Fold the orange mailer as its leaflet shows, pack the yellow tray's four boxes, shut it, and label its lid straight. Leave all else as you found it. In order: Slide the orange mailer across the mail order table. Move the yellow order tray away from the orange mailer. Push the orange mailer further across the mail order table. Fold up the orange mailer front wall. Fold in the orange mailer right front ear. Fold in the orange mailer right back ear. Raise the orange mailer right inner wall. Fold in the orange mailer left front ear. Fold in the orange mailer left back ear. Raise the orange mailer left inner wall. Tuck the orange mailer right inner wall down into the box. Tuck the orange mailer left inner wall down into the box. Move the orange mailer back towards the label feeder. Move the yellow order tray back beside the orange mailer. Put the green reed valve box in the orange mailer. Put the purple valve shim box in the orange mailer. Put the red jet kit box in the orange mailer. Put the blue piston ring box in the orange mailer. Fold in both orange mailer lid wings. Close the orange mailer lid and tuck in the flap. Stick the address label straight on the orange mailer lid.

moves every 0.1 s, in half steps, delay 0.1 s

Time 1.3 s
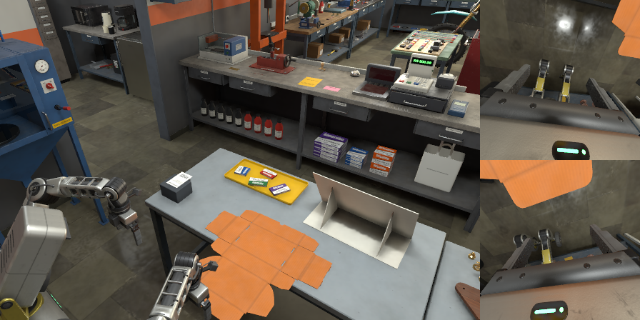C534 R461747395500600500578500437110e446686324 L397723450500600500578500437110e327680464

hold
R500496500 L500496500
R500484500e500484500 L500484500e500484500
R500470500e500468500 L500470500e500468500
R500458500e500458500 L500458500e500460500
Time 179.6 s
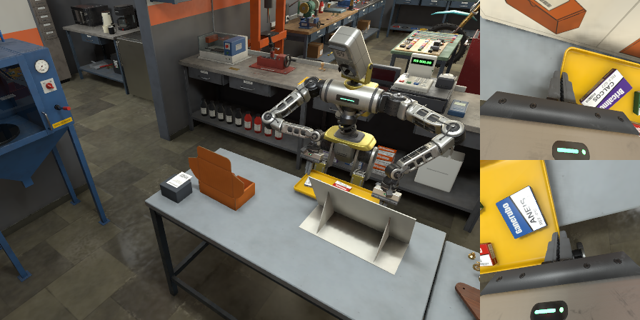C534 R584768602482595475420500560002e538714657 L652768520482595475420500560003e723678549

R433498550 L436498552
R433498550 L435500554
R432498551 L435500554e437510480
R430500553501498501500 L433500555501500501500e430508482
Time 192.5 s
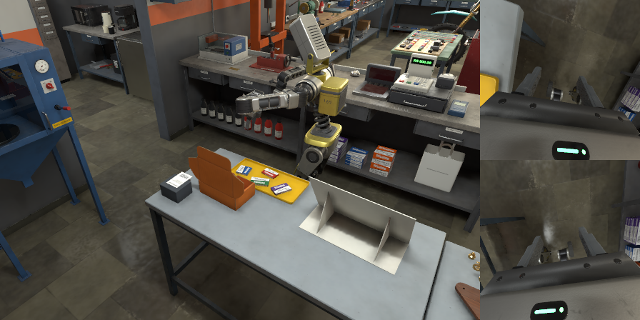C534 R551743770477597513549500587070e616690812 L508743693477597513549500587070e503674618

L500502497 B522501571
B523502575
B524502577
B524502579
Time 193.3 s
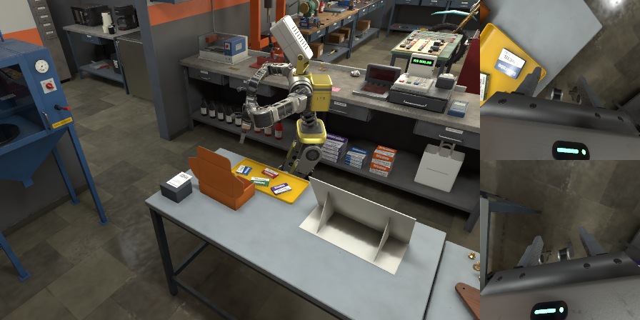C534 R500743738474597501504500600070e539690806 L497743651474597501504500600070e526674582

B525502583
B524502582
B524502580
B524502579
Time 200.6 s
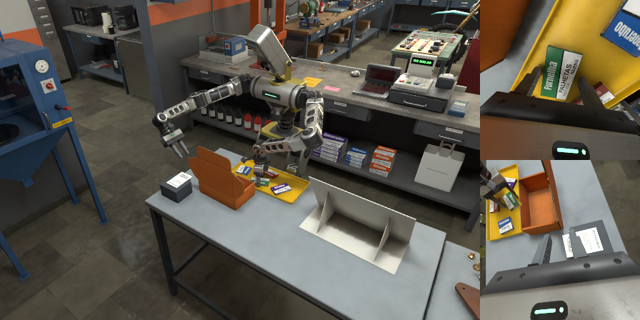C534 R426726586555572457439500421034e437688669 L521772591500600500522500598073e577687557

L500498500500500500496
hold
L500500500500500500496
hold
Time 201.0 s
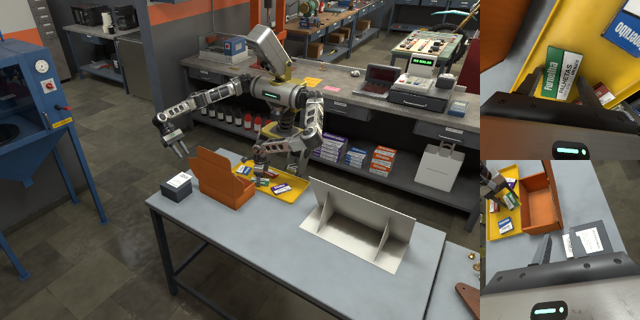C534 R426726586555572457439500421034e437688669 L521773591500600500522500598069e577687557

L501500501500500500496
hold
L500500500500500500496
hold
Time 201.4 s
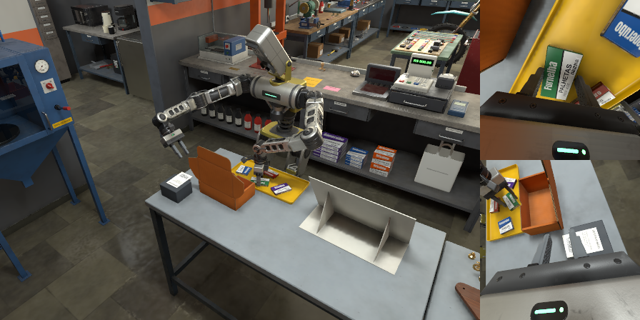C534 R426726586555572457439500421034e437688669 L521773591500600500522500598061e577687557

L500500500500500500496
hold
L500500500500500500496
hold
L500494500500500500496
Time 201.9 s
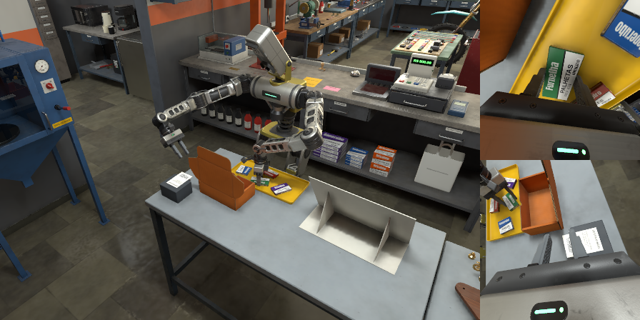C534 R426726586555572457439500421034e437688669 L521773591500600500522500598054e577687557

L497466500500506500500
L493436499500512500505
L480420495500516500500
L464420492501516499500
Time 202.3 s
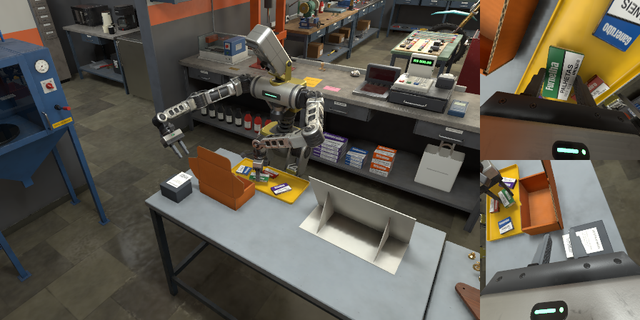C534 R426726586555572457439500421034e437688669 L520765591500600500526501597054e577683557

L443432488501516499500e462458506
L430446485500518500500
R500500500 L420464484500518500500
L414482481500516500500
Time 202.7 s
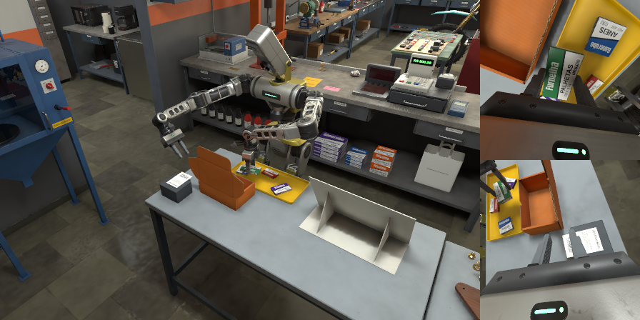C534 R426726586555572457439500421034e437688669 L506749588500600500540500592054e571674558

L409496482499516501500
L409502482499516501500
L409504482499516501500
L410506480499516501500
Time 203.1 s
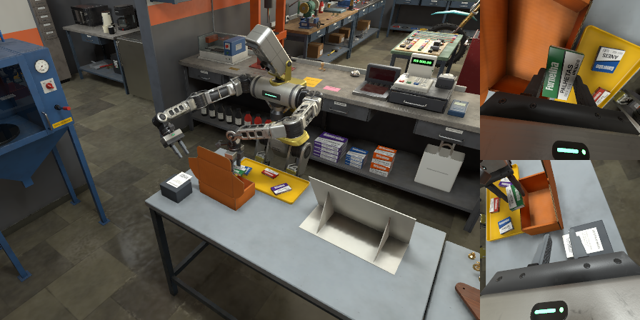C534 R426726586555572457439500421034e437688669 L487748584501600500551499586054e556676564

L410506480500516503500
L414506481499516501500
L447502487
L483502495499502501500
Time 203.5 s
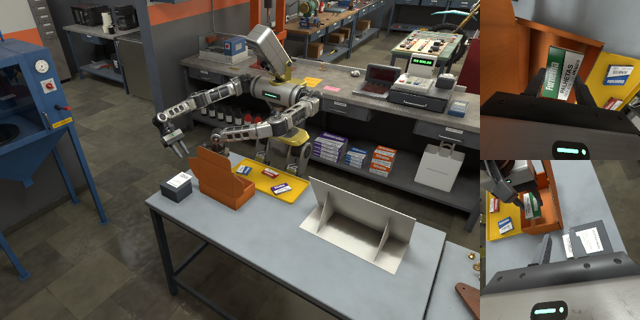C534 R426726586555572457439500421034e437688669 L468749580501600500561499579054e540680575

hold
hold
L500536500e497512506
L500572500e489534515
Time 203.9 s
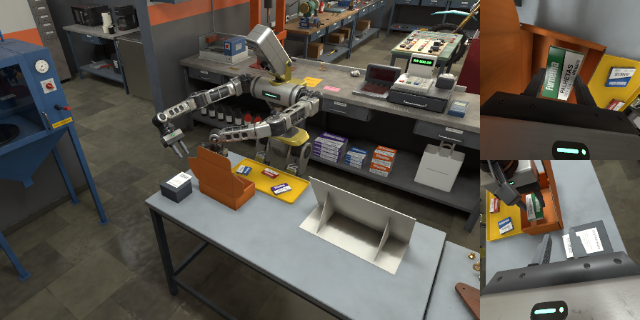C534 R426726586555572457439500421034e437688669 L467750580500600500561500579054e538681577

L500586500e491546519
L500582500
L500566500
L501546501500500500514
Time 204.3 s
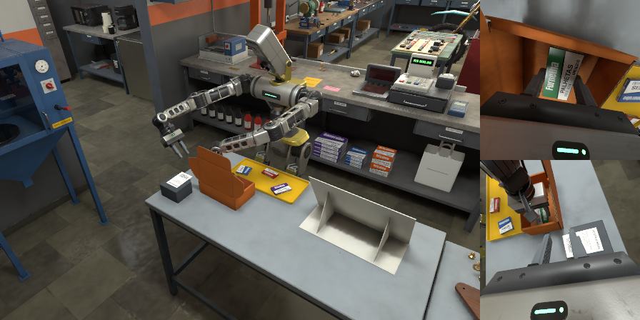C534 R426726586555572457439500421034e437688669 L467768580500600500561500579054e536690581

L500522500
L500506500
hold
L500494500500498500500
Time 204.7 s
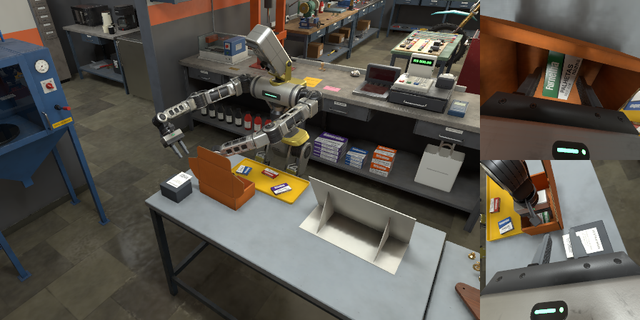C534 R426726586555572457439500421034e437688669 L467773580500600500561500579068e535694583

L500458500500488500500
L500420500500478500503
L500402497500474500500e511438473
L503404500500472500500
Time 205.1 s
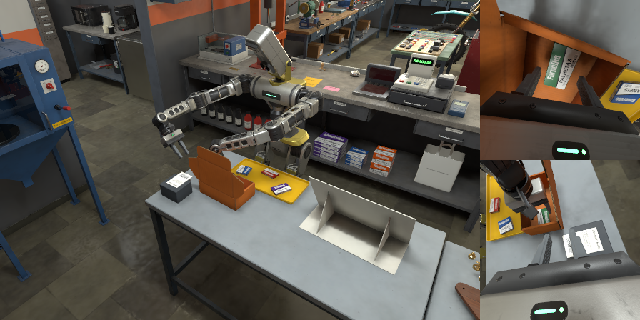C534 R426726586555572457439500421034e437688669 L467761580500600500552500586071e537689580

L520418499500470500500
L542440498501468499500
L569474495501470499500
L588502496500472500503
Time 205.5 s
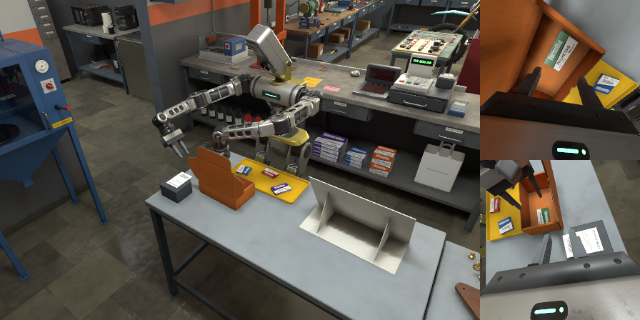C534 R426726586555572457439500421034e437688669 L474745579500600500530500595071e543677573

L596512496500472500500e583486448
L597514494501472499500e583488457
L596514496501472499500e582496464
L596516496501472499500e585498469
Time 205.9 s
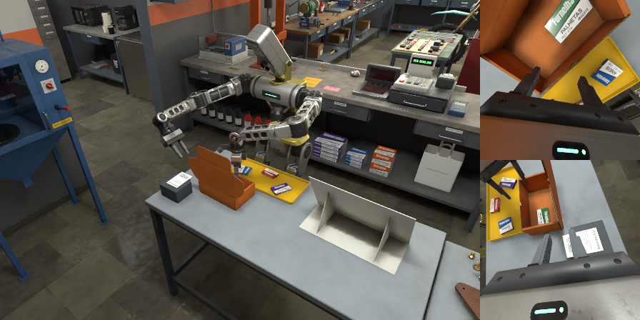C534 R426726586555572457439500421034e437688669 L492747578500600500512500599074e561674561

L596514496501472499500e585498475
L597514494500474500500e588498480
L596514496500474500500e589500486
L596514496501472499503e589502492
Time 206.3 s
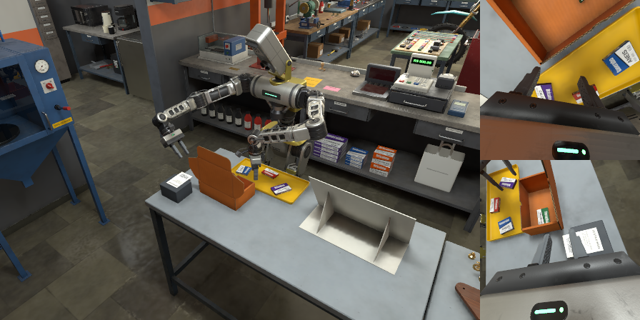C534 R426726586555572457439500421034e437688669 L514750577499600500491500600074e580674556

L596512496501472499500e591504499
L596512496499472499500e592504506
L596514496499472499500e597502513
L590514496501476499500
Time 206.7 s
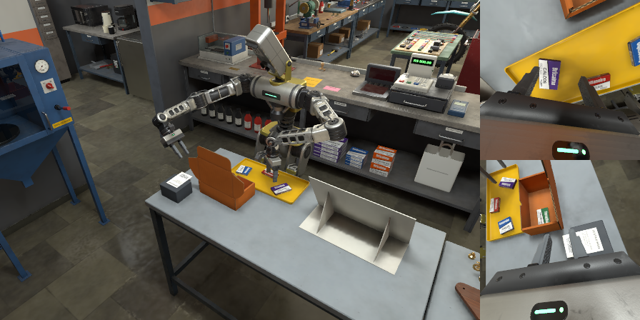C534 R426726586555572457439500421034e437688669 L538753576499600499467500594077e601674556

L555508496501486499500
L517502499
L500500500
hold
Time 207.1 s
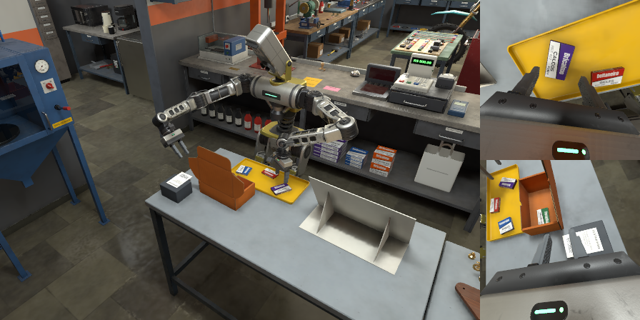C534 R426726586555572457439500421034e437688669 L547755576500600500459500591077e614675559

L500508500
L499544499
L497580497
L499582499
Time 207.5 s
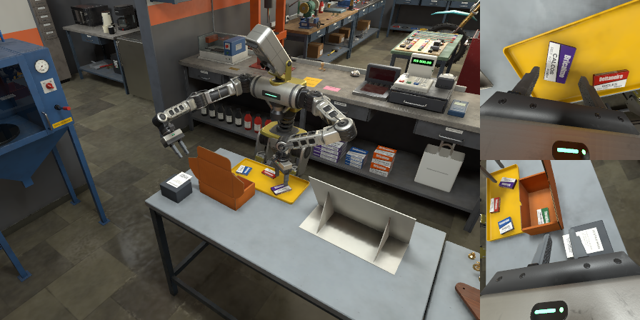C534 R426726586555572457439500421034e437688669 L547761576500600500459500591077e612677558

L501564499
L501534499
hold
hold
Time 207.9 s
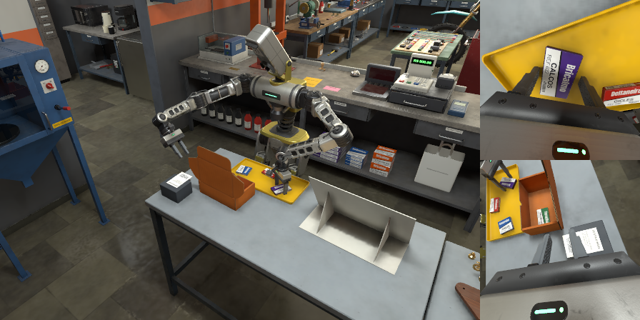C534 R426726586555572457439500421034e437688669 L547773575500600500459500591077e608683558

L499500501500500500496
L500500500
L500500500500500500496
hold
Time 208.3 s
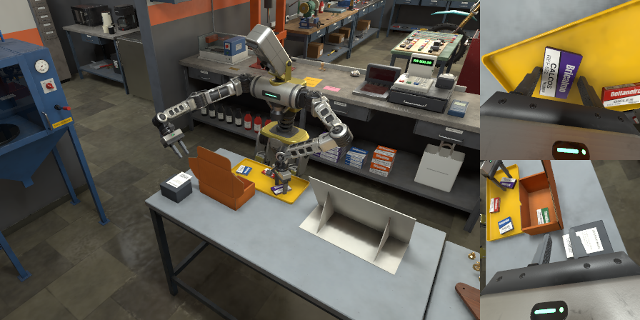C534 R426726586555572457439500421034e437688669 L547773575500600500459500591068e608683558

L500500500500500500496
hold
L500500500500500500496
hold
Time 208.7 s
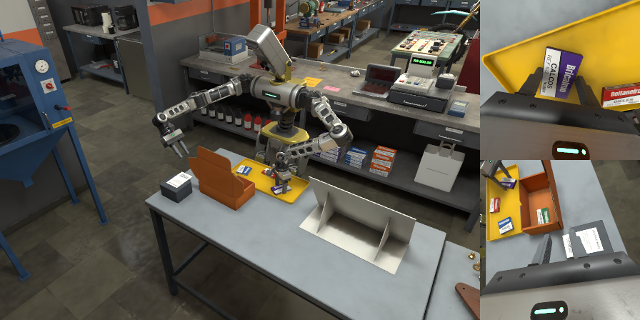C534 R426726586555572457439500421034e437688669 L547773575500600500459500591060e608683558

L500500500500500500496
hold
L500500500500500500496
hold
L500494500500500500496e499492499
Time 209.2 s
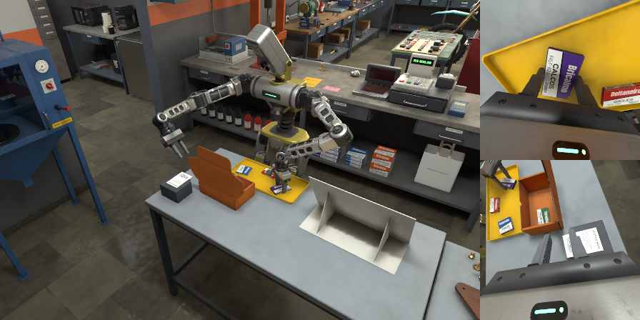C534 R426726586555572457439500421034e437688669 L547773575500600500459500591057e608683558

L497462500500494500500e504476498
L491428498500486500505
L473416494500482500500
L453420489500482500500
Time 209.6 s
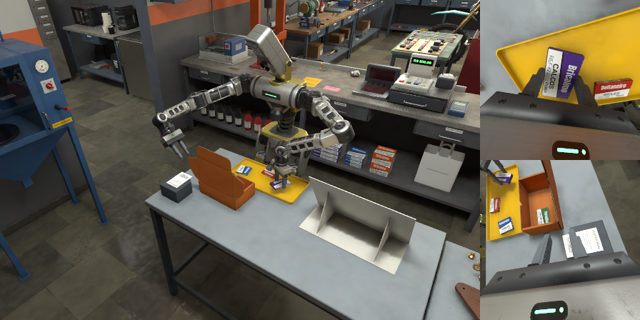C534 R426726586555572457439500421034e437688669 L546762575500600500453500588057e610679558

L433432485500482500500
L419448483500482500500
L408468479500482500500
L404486478500480500500e412492496
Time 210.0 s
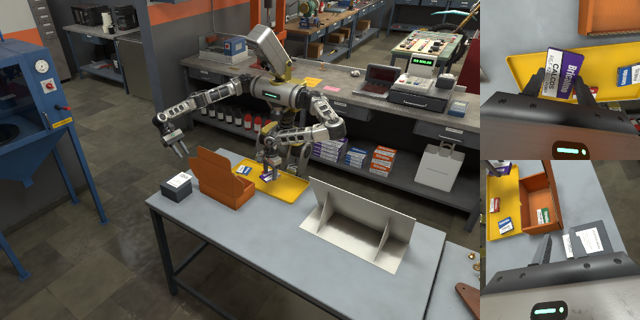C534 R426726586555572457439500421034e437688669 L530749571500600500441500581057e600674556

L403498479500480500500e407500501
L401504478499482501500e410508507
L401506478499482501500e411510514
L401506478499482501500e412510522
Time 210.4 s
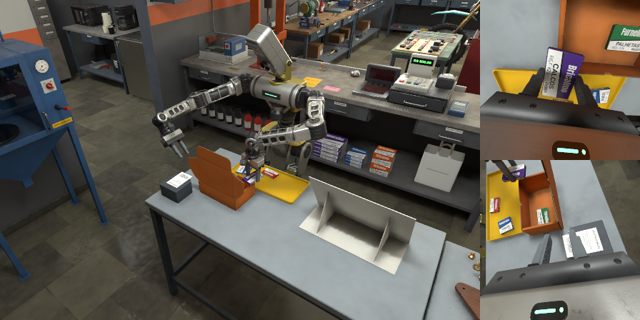C534 R426726586555572457439500421034e437688669 L511748567501600500431500572057e580674556

L401504478499482501500
L408504479499484501500
L444504487
L481502494499498501500
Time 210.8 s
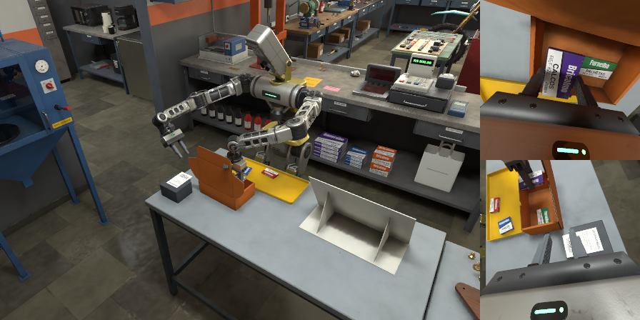C534 R426726586555572457439500421034e437688669 L488749562500600500421500562057e560677562

L500500497
hold
L500506500
L500536500
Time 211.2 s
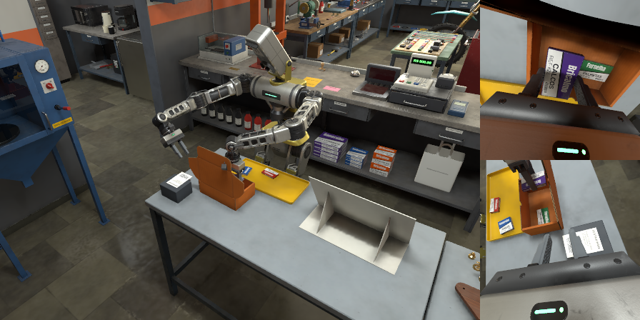C534 R426726586555572457439500421034e437688669 L487749562500600500421500561057e558678563

L500570500
L499584499
L500582497e485540513
L500566500
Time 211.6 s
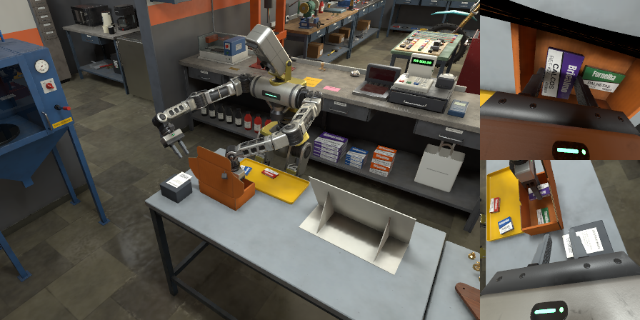C534 R426726586555572457439500421034e437688669 L487764562500600500421500561057e556685565

L500544500500500500514
L501522501
hold
hold
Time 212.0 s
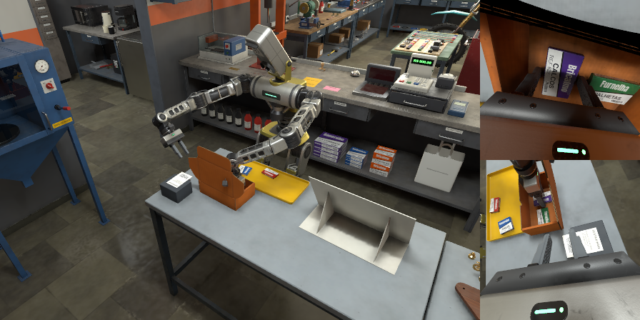C534 R426726586555572457439500421034e437688669 L487773562500600500421500561071e554690567

L499492499500500500504
L499454499
L500412500500500500504
L500394500500502500500e519438482
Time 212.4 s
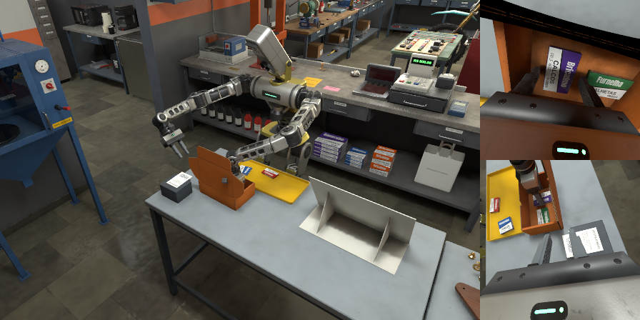C534 R426726586555572457439500421034e437688669 L487766562500600500421500561079e555688566

L504398504500502500505e519440485
Re500498500 L525426526e532454483
L549458547501502499504e546468477
L565488562e553482481
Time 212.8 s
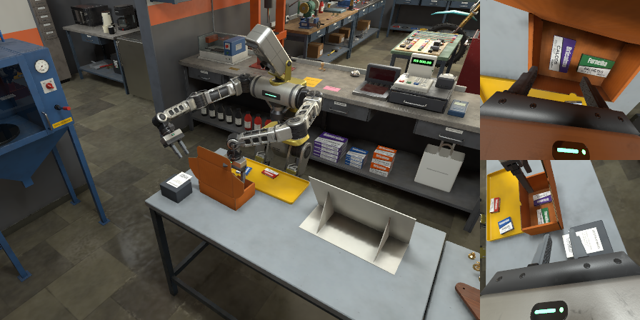C534 R426726586555572457439500421034e437688669 L491747566500600500422500562088e560676562

L573510572500502500504e552492482
L574518576
L574518576501502499504
L576520574
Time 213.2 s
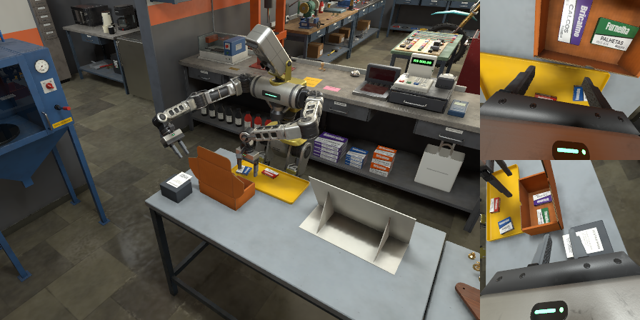C534 R426726586555572457439500421034e437688669 L507748581499600499423500563096e571673558

L576520574501502499504
L574518576e520504496
L574518576500502500504
L574516573
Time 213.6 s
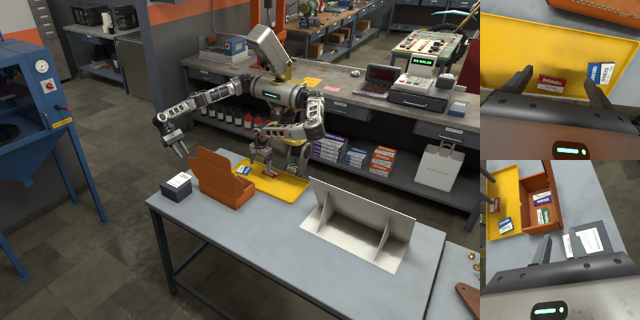C534 R426726586555572457439500421034e437688669 L523752598500600500424500564104e578675556

L570514569501502499500
L543510542
L513504515
hold
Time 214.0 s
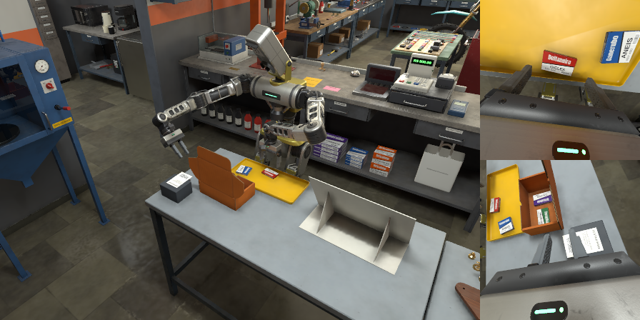C534 R426726586555572457439500421034e437688669 L535755609500600500424500565104e579679556

hold
hold
hold
L500544500500502500500
L500584500e488548508
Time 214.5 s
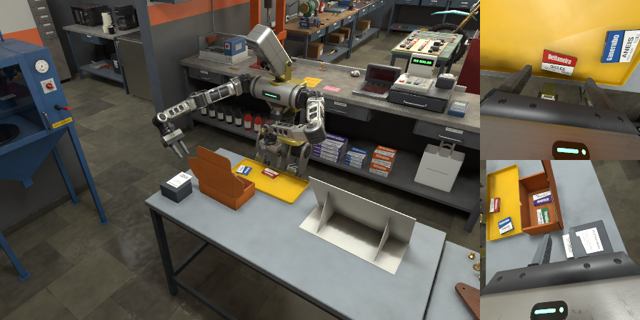C534 R426726586555572457439500421034e437688669 L535756609500600500424500565104e579679556

L501584501e488544508
L500562500
L500534500
L500510500
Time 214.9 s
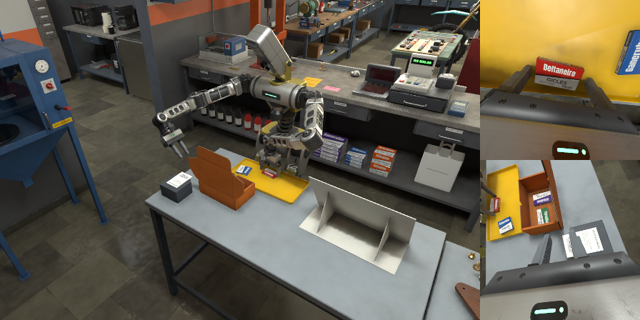C534 R426726586555572457439500421034e437688669 L535772609500600500425500566104e577688558

hold
L500500500500502500496
hold
L500500500500500500496
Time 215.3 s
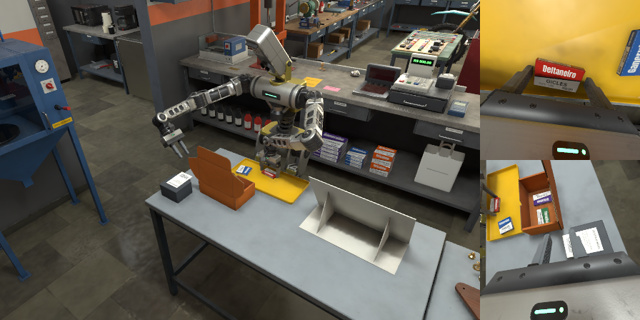C534 R426726586555572457439500421034e437688669 L535773609500600500425500567100e577689558

hold
L500500500500500500496
hold
L500500500500500500496
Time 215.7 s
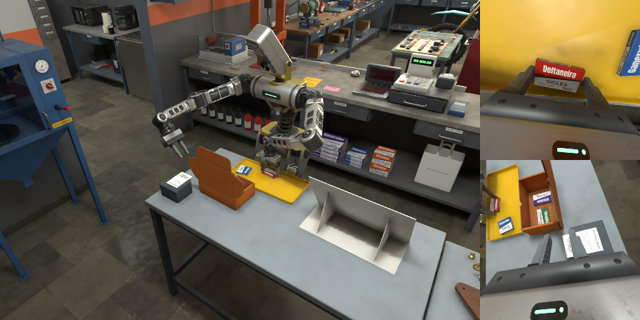C534 R426726586555572457439500421034e437688669 L535773609500600500425500567092e577689558

hold
L500500500500500500496
hold
L500500500500500500496
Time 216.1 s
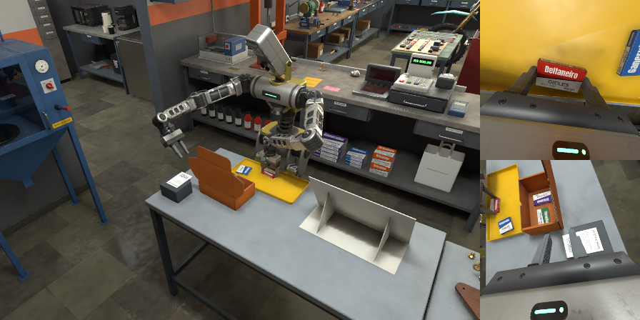C534 R426726586555572457439500421034e437688669 L535773609500600500425500567084e577689558

hold
L500494500500502500496
L500470500500514500500
L497444497500526500505
L488436495500532500500
L478438491500536500500
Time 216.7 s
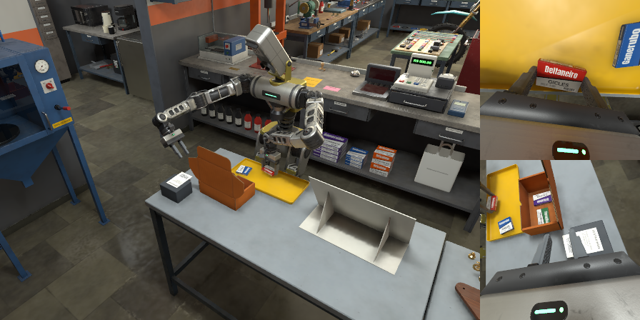C534 R426726586555572457439500421034e437688669 L535766609500600500433500574084e577685557

L464446486500536500500
L454452479500536500500
L445458477500536500500e475460507
L442464474500536500500e475464507
